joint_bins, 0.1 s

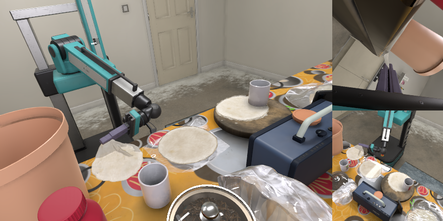R joints -26 64 122 -85 -98 1, 645 -3 787, 28 -96 -2, 41 10 91, 2. Torso joints 552. Camera 1330 -21 1246, -79 35 -50, 47 87 -12

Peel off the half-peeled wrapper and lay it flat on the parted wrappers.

129 130 129 128 128 113 0 128
